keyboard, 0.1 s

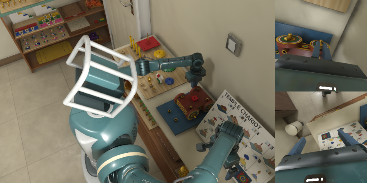R 224 893 400, 0 100 0, -30 0 96, 110. L 238 1145 1004, 0 100 0, 90 0 44, 10. Base. Camera 1238, -7 76 65, 100 9 0

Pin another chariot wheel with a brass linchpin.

L> f1 x10
